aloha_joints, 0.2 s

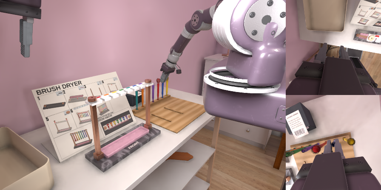R joints 33 69 21 44 26 24 -45, 593 -488 150, 42 -7 -90, -17 -99 -1, 13. L joints 29 19 7 95 1 43 -40, 467 411 447, 24 12 -96, -16 -97 -16, 42. Torso joints 873. Base. Camera 18 573 486, 54 -77 -35, -82 -57 -1
[0.503, 0.337, 0.119, 1.660, 0.015, 0.755, -0.690, 0.45, 0.578, 1.203, 0.373, 0.775, 0.448, 0.421, -0.782, 0.14, 0.873, 0.000, 0.000, 0.000]

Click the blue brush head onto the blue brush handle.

[0.501, 0.339, 0.118, 1.657, 0.013, 0.758, -0.686, 0.45, 0.577, 1.220, 0.366, 0.767, 0.441, 0.425, -0.774, 0.00, 0.873, 0.000, 0.000, 0.000]
